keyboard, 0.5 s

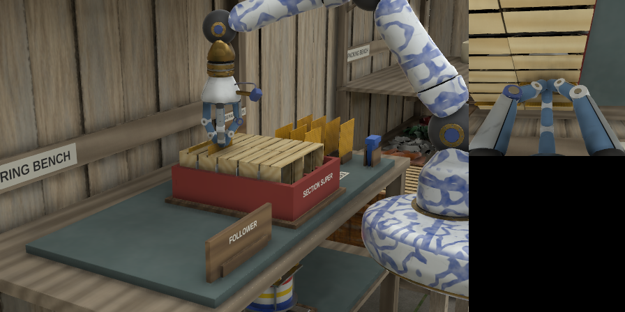R -33 354 1390, 0 100 5, -89 2 -46, 0, tips 0 -8 146, 6 3 146, -8 5 147. Base. Camera 1373, 0 27 96, 100 1 0

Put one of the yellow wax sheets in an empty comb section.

> d1 f4 z6 thumb 0 -11 4 index 11 5 5 middle -13 8 7
